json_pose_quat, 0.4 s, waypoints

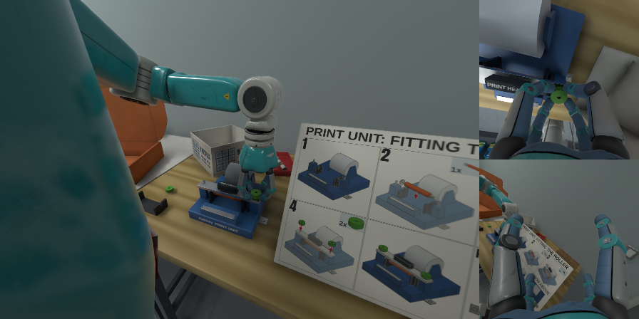R 430 -166 422, 40 91 -7, 85 -40 -36, 126, tips 0 -73 123, 72 0 123, 0 72 123, -72 0 123. L 342 299 88, 1 0 -100, 100 2 1, 24, tips 0 17 121, 17 0 123, 0 -20 123, -20 0 123. Base. Head 54 27. Camera 130 74 334, 52 72 -46, 81 -59 0
{"right": {"position": [0.430, -0.166, 0.422], "rotation": [0.472, -0.675, -0.283, -0.492], "gripper": 0.126, "thumb": [0.000, -0.073, 0.123], "index": [0.072, 0.000, 0.123], "middle": [0.000, 0.072, 0.123], "ring": [-0.072, 0.000, 0.123]}, "left": {"position": [0.342, 0.299, 0.088], "rotation": [0.001, 0.701, 0.713, 0.004], "gripper": 0.024, "thumb": [0.000, 0.017, 0.121], "index": [0.017, 0.000, 0.123], "middle": [0.000, -0.020, 0.123], "ring": [-0.020, 0.000, 0.123]}, "base": [0.000, 0.000, 0.000], "head": [0.944, 0.476]}

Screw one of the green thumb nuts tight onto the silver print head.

{"left": {"position": [0.340, 0.298, 0.090], "rotation": [0.001, 0.702, 0.713, 0.003], "gripper": 0.042, "thumb": [0.000, 0.028, 0.122], "index": [0.028, 0.000, 0.123], "middle": [0.000, -0.028, 0.123], "ring": [-0.028, 0.000, 0.123]}, "head": [0.941, 0.473]}
